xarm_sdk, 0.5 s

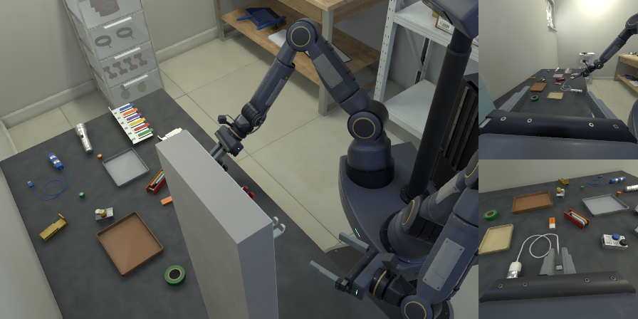R 571 -328 841, 79 22 -58, 26 -96 0, 13. L 349 250 1045, 59 -80 -7, -80 -57 -15, 110. Base. Camera 590 785 1963, -7 -69 -72, -98 20 -9
right.set_servo_cartesian([571.3, -328.0, 841.4, -179.7, -54.6, 15.0])
right.set_gripper_position(102)
left.set_servo_cartesian([348.5, 249.7, 1044.6, -115.2, -80.3, -118.9])
left.set_gripper_position(850)
base.move(0.0, 0.0, 0.0)

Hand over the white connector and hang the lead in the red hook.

right.set_servo_cartesian([570.9, -328.2, 890.9, -179.8, -54.8, 15.0])
right.set_gripper_position(76)
left.set_servo_cartesian([348.8, 249.1, 1093.6, -114.6, -80.3, -119.6])
